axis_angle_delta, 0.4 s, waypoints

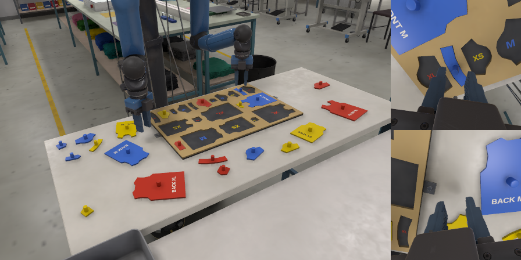R 299 -369 63, 0 1 -100, 15 -99 -1, 30. L 342 171 62, 0 0 -100, -80 -60 0, 30. Base. Camera 1100 -909 630, -60 60 -53, 73 68 -4

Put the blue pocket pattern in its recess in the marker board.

right position: -1.3 -9.6 0.0; rotation: -0.09 0.08 -0.99 5.7
left position: 0.0 0.0 0.0
base: 0.0 0.0 0.0
